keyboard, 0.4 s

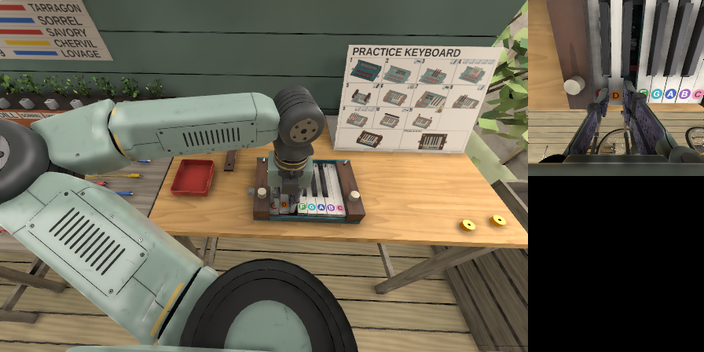R 51 439 269, 0 100 0, 100 0 -4, 22. Base. Camera 496, 0 78 62, 100 0 0

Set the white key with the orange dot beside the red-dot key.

> f2 x22
